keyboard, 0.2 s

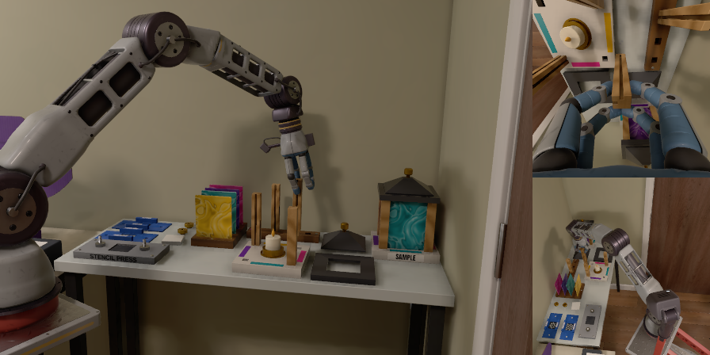R 103 291 1278, 24 97 -4, 19 0 98, 15, tips 18 -15 146, 18 16 146, -18 5 142, -18 -5 142. Base. Camera 470, 0 20 98, 100 -1 0

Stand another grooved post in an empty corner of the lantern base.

> d2 f5 s28 x15
